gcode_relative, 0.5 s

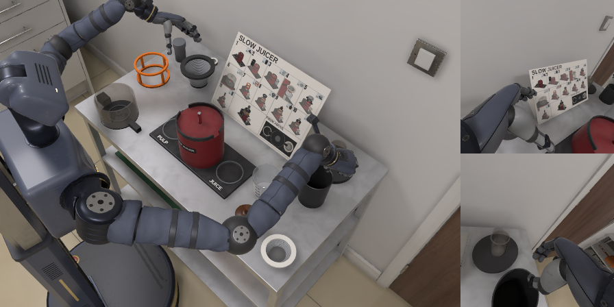R 738 -377 169, 9 14 -99, 88 -47 1, 33, tips 16 24 124, 24 72 125, 6 73 124, -10 40 66, -21 39 59. L 598 257 290, 0 -65 -76, -100 0 0, 96, tips 15 12 123, 21 -106 124, 4 -106 125, -13 -107 122, -28 -104 102. Base. Camera 34 -786 1245, 35 48 -80, 81 -59 1

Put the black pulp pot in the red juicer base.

T1 G91 G1 X0.7 Y1.4 Z-11.5 A0.0 B0.0 C-0.3 S30.8
T1 M100 (thumb) -0.1 5.8 -0.1
T1 M100 (index) 0.0 -4.8 -0.1
T1 M100 (middle) 0.0 -4.8 -0.1
T2 G91 G1 X-0.4 Y0.0 Z-0.1 A0.2 B-0.1 C-0.2 S96.0
